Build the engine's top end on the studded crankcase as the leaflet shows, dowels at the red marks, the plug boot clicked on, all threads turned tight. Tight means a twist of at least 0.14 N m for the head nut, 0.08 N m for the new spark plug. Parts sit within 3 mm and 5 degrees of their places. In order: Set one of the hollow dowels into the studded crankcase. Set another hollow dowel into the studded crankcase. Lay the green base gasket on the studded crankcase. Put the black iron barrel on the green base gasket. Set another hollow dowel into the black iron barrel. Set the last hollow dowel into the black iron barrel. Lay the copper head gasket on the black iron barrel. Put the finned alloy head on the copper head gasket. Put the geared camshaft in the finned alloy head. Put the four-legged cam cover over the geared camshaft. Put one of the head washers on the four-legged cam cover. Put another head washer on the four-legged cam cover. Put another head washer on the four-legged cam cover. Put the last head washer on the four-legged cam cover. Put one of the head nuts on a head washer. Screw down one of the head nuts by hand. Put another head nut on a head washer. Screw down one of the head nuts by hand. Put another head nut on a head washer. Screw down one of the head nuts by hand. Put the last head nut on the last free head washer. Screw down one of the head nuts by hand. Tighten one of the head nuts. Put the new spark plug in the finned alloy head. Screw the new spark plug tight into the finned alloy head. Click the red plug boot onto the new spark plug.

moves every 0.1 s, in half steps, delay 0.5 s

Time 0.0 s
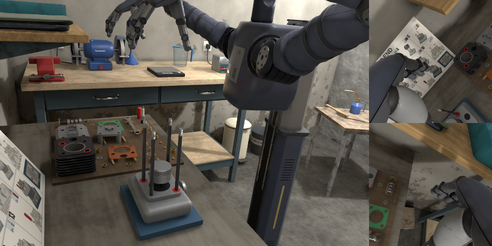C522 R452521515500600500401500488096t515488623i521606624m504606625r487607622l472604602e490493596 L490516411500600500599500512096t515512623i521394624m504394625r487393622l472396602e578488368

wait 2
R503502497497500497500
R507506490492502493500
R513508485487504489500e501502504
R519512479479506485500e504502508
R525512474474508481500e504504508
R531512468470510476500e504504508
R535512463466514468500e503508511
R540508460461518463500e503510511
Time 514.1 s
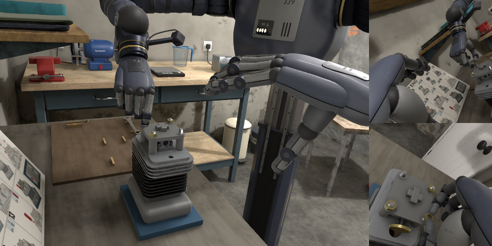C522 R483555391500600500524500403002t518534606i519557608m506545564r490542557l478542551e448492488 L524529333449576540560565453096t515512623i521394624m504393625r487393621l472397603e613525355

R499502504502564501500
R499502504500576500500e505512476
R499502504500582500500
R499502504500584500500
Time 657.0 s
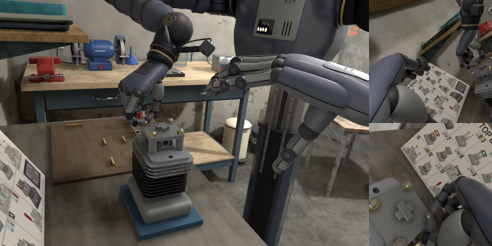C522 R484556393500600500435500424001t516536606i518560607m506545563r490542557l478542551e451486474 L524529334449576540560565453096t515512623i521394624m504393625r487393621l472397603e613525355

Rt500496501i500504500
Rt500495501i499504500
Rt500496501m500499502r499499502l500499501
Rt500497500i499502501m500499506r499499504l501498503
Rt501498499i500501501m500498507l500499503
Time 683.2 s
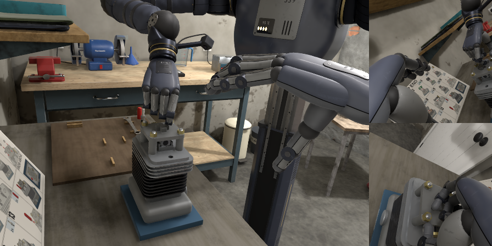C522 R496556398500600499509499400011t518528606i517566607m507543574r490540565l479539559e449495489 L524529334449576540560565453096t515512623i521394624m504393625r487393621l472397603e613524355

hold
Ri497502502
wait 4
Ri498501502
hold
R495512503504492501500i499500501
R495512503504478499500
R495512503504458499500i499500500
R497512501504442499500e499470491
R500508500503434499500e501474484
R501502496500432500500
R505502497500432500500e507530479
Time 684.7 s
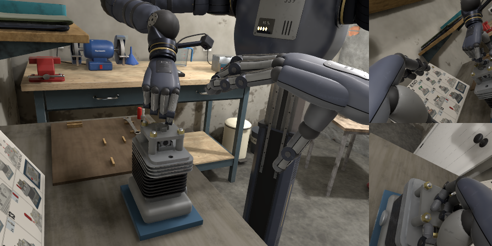C522 R496556398499600499511499401011t518528606i517565608m507543574r490541566l479539559e448495489 L524529334449576540560565453096t515512623i521394624m504393625r487393621l472397603e613524355

R504502499501430498500e510552474
R504502501501424498500
R502502501500434500500
R503502499500452500500t500501500i500499500
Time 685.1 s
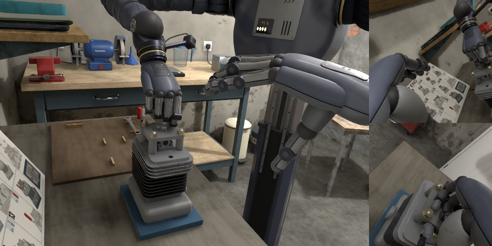C522 R495557398500600501548501413011t518528606i517565608m507543574r490541566l479539559e448490488 L523529334449576540560565453096t515512623i521394624m504393625r487393621l472397603e613525355

R502502501500472500500t500505500i501495500
R502500501500488500500
R499500502i501495500
Ri500500499
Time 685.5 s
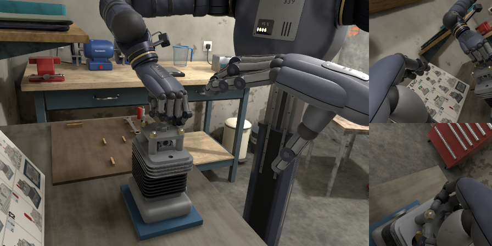C522 R496557398500600500582500443011t518528606i517565608m507543574r490541566l479539559e450498482 L524529334449576540560565453096t515512623i521394624m504393625r487393621l472397603e613525355

Rt500501500i500501499
Rt500502500
Rt500503500
Rt500503500
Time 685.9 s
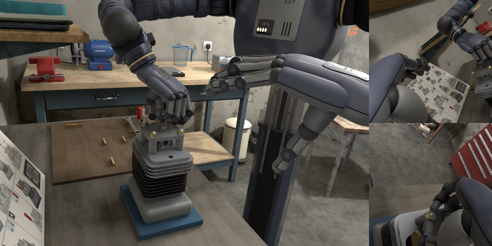C522 R497557398500600500596500472006t518532606i518562608m507543574r490541566l479539559e452500477 L524529333449576540560565453096t515512623i521394624m504393625r487393621l472397603e613525355

hold
Rt500499499i500498499
Rt501507495i502491496m500500498r500500498l500501499
Rt502514491i503484492m500500497r500500497l501500497
Rt502517489i503482489m500500497l501501497
Rm500500497r500500497
R499500502500504500500t501518488i501481488m500500497r500500497l501500498
R499500502500512500500m500500497l500500498
R497500501500524500500m500500497r500500497l500500498
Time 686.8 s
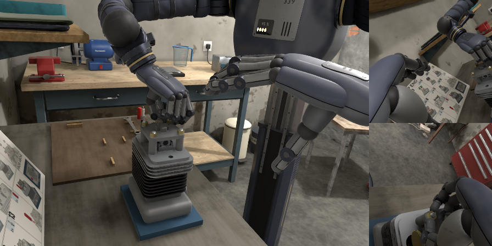C522 R497557398500600500596500471002t518536606i518563607m507543573r490541565l479539559e452500477 L524529334449576540560565453096t515512623i521394624m504393625r487393621l472397603e613525355

R496500499500534500500
R494500498499542502500t502516490i501481488m500500497r500501497l500501498
R494500498499544502500
R495500496500538500500e493484521
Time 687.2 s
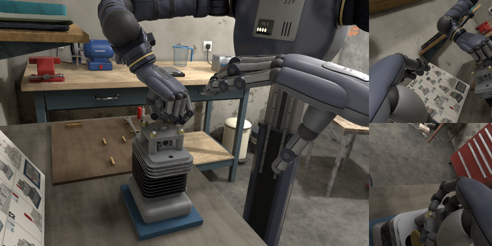C522 R497557397500600500595500470001t519536606i520562608m507543569r490541561l479540556e452500477 L524529333449576540560565453096t515512623i521394624m504393625r487393621l472397603e613525355

R495500496500528500500t504516490m500501498r499501499l500501498
R495500496500516500500
R493500496498508499500
Rm500501499r500501499
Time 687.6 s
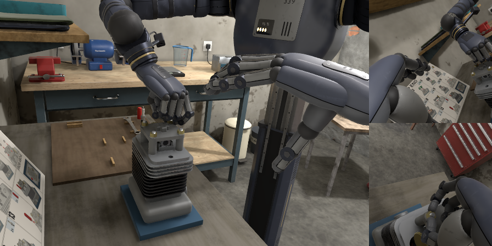C522 R497557398500600501586500449000t517538605i521562608m507543566r491541559l479540553e450499482 L524529334449576540560565453096t515512623i521394624m504393625r487393621l472397603e613525355

hold
hold
R493502496499506502500
R493502496501514503500
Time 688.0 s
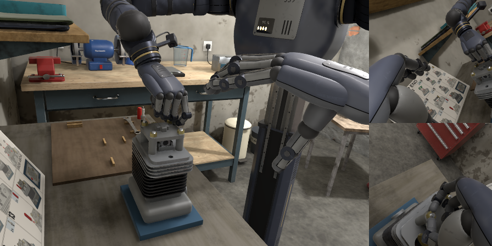C522 R497557398500600501574500432000t516538605i520562608m507544563r490542557l478541551e449496485 L524529334449576540560565453096t515512623i521394624m504393625r487393621l472397603e613524355

R493502496502526501500
R491502495500538500500
R490502497499544502500
R489502496499546502500
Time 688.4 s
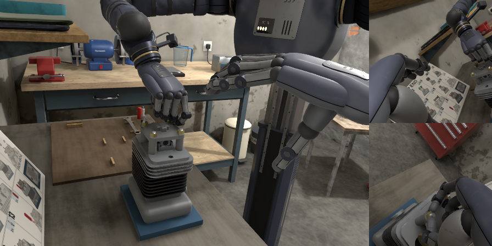C522 R497557398501600500573500432000t517538605i520562608m507545562r490543556l478541551e449496485 L524529334449576540560565453096t515512623i521394624m504393625r487393621l472397603e613524355

R489502496500540500500t507517489
R487502496500530500500e499496504
R490502497500518500500e501496498
Re500500500
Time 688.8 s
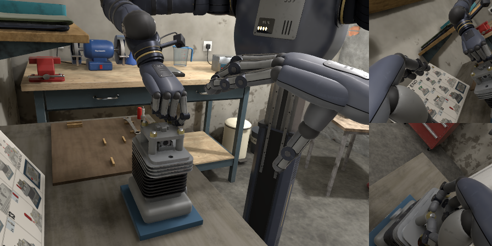C522 R497557398500600501560501420001t516538605i520562608m507545562r490543556l478541551e449495487 L524529334449576540560565453096t515512623i521394624m504393625r487393621l472397603e613524355

hold
Rt502516491i503485490
Rt502517490i503483489
Rt501508496i502492496
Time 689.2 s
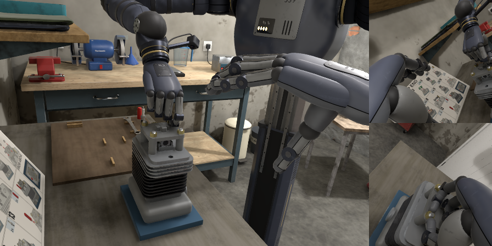C522 R496557398500600501537501407001t517537605i519561608m507545562r490543556l478541551e448494489 L524529334449576540560565453096t515512623i521394624m504393625r487393621l472397603e613524355

Rt500499500i501500500
Rt500498500i500502500
Rt500496501i500503500
Rt500495501i500505500
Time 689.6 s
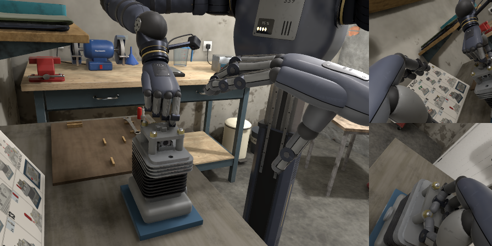C522 R496557398500600500534500406001t520537606i518560607m507545562r490543556l478541551e448494489 L524529334449576540560565453096t515512623i521394624m504393625r487393621l472397603e613525355

Rt500496500
Ri500504501
hold
hold
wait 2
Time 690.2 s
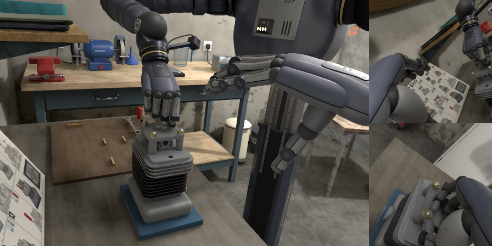C522 R495557398500600501534501406006t520533606i519563607m507545562r490543556l478541551e448494489 L524529334449576540560565453096t515512623i521394624m504393625r487393621l472397603e613525355

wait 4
Ri499501501
hold
hold
hold
R500502500500488500500t500501500
R500502500500470500500
R502502501500452500500
R502502501500438500500
R502502501500426500500i501500500e510534474
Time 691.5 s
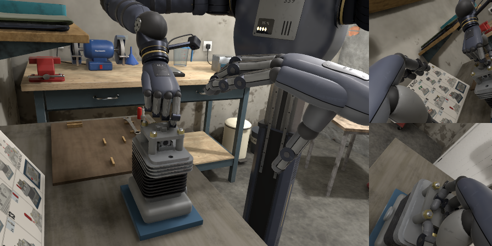C522 R496557398500600500534500406010t520531606i518566608m507545562r490543556l478541551e448494489 L524529334449576540560565453096t515512623i521394624m504393625r487393621l472397603e613525355

R504502499500416500500
R504502499501410498500
R504500499501408498500i500500501
R504500499500410500500
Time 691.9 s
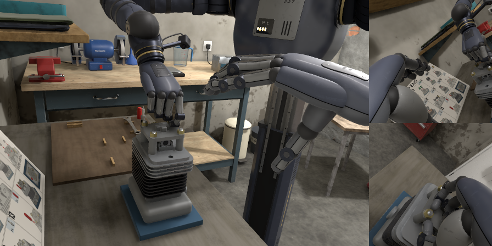C522 R496557398500600500557500418009t520532606i518566608m507545562r490543556l478541551e448493488 L524529334449576540560565453096t515512623i521394624m504393625r487393621l472397603e613525355

R504498499500416500500i500499500
R504498499500432500500e527492435
R502498501499452502500t498499501i499499500m500499506r500499504l500499503
R499498502499472502500t497503501i499495500m500498512r500498510l501498509
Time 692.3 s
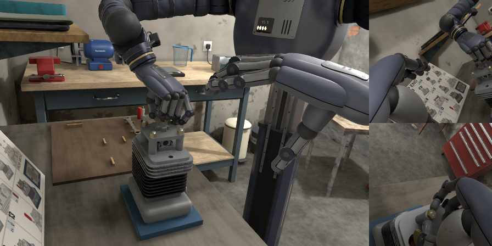C522 R496557398500600500592500460009t520532606i519566608m507545562r490543556l478541551e451500480 L523529334449576540560565453096t515512623i521394624m504393625r487393621l472397603e613524355

R499500502r500498509
Rt499503500i500495500
R500500500502500501500i501495500
Rt500501500i500500499
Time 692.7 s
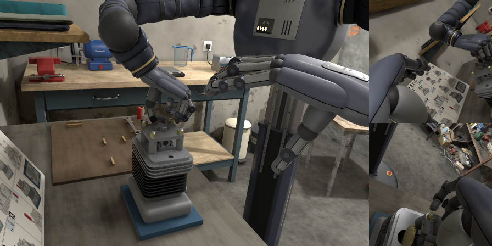C522 R497557398501600500597499524008t520532606i519565608m507545562r490543556l478541551e457501465 L524529333449576540560565453096t515512623i521394624m504393625r487393621l472397603e613524355

Rt501502498i501495497m500501500
Rt501510494i502488493m500500497r500500497l500500498
Rt503516489i504482489
R498500499500504500500t502518489i504481488m500500497r500500497l501500497
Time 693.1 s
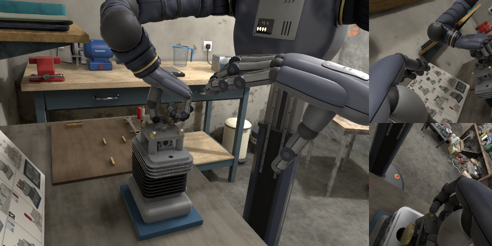C522 R497557398500600500595500532002t517535607i518561609m507543574r490540566l479539559e458500462 L524529334449576540560565453096t515512623i521394624m504393625r487393621l472397603e613525355

R498500499500512500500t502518489i504481488m500500497r500500497
R499500497498524499500m500500497l501500498
R497500495500536500500m500500497r500500497l500500498
R497502495500544500500t503518488m500500497l500500498
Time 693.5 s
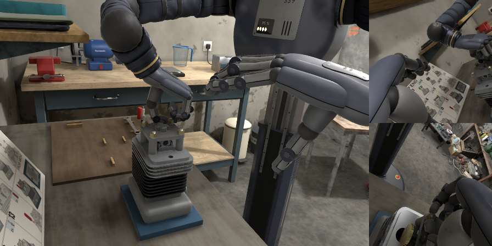C522 R498557398500600501595500532001t517535606i518560608m507543572r490540564l479539558e459500462 L524529334449576540560565453096t515512623i521394624m504393625r487393621l472397603e613525355

R495502494499546502500m500500497r500501497l500500498
R495502494500538500500t503517489m500500497l500501498
R495502494498528499500e489494522
R495502494498518499500t504517489m500501498r499501498l500501498
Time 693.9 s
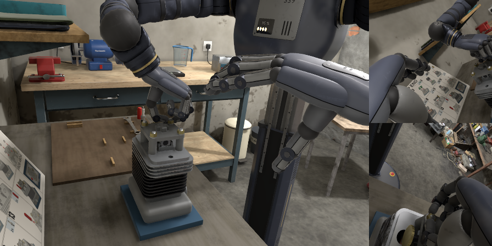C522 R498557398500600500598500520001t517536606i519559608m507543569r490540561l479539556e458501464 L524529334449576540560565453096t515512623i521394624m504393625r487393621l472397603e613525355

hold
hold
Ri503482489m500501499r500501499l500501499
R495500494500504500500
